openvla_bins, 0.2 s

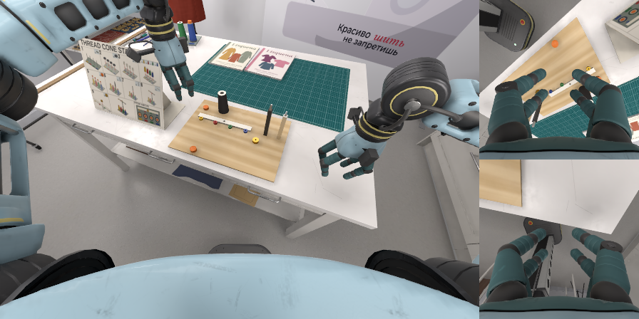R 250 22 416, -1 56 83, 99 13 -8, 37, tips 18 -26 131, 19 26 131, -19 26 131, -19 -26 131. L -175 -211 480, 1 56 83, -53 -70 48, 37, tips 18 26 131, 19 -27 131, -19 -26 131, -19 26 131. Base. Head 0 57. Camera 557, 0 -54 -84

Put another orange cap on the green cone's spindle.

128 128 128 128 128 128 84 128 128 128 128 128 128 128 128 128 128 128 128 128 128 128 128 128 128 85 128 128 128 128 128 128 128 128 128 128 128 128 155 164 112 128 128
